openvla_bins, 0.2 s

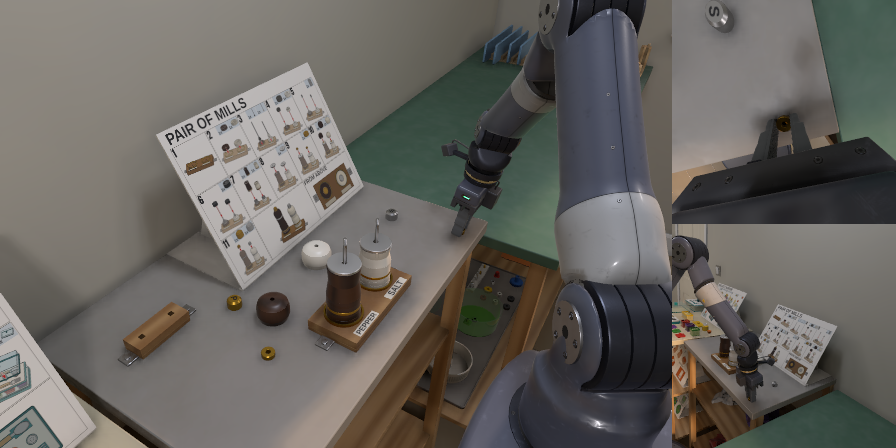R 253 5 1089, -15 75 64, 55 -47 69, 20. Base. Camera 648, 1 -82 -58

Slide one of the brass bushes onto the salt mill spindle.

128 125 125 128 127 128 0 128 128 128
